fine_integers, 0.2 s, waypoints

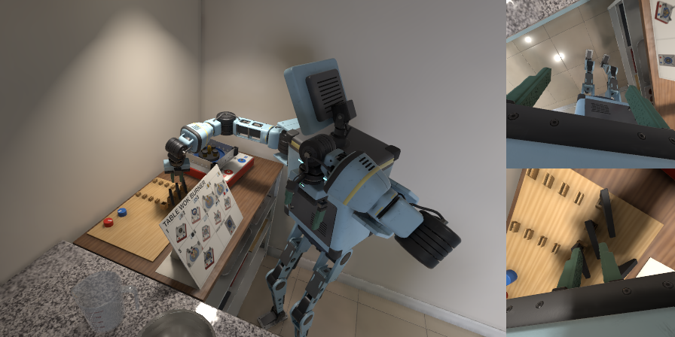R 458 -499 1017, -6 -26 -96, -97 23 0, 25. L 326 166 1287, 0 0 -100, 0 -100 0, 110. Base. Camera 834 578 1825, -51 -67 -54, -83 55 10
45770,-49877,101674,18089,-22911,2481,2548,32632,16582,128701,31401,-10,-2,11000,0,0,0

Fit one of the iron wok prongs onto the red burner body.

49004,-48496,100065,18770,-22151,2883,2548,32609,16583,128673,31394,-12,-15,11000,10,7,0
